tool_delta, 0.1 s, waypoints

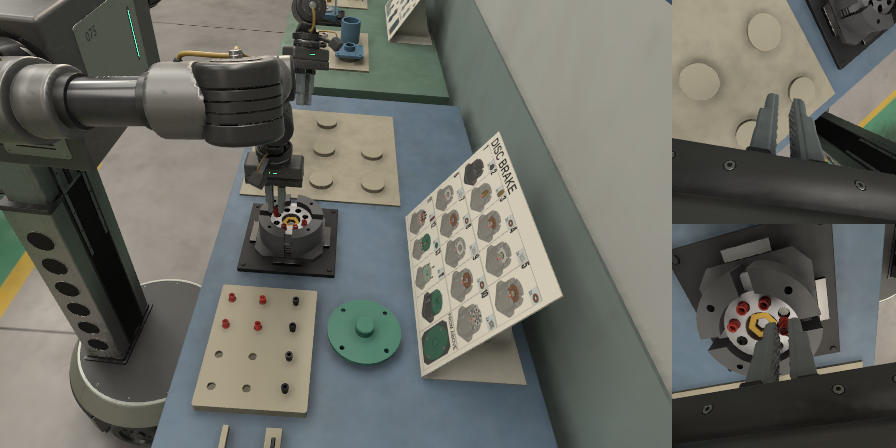R -84 660 723, 0 100 0, -100 0 4, 10. L -42 583 1026, -2 90 -44, -74 -30 -60, 12. Base. Camera 769, 4 70 71, 100 -6 0

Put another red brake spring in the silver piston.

R501500510500500500495 L500500500500500501500 B500500500
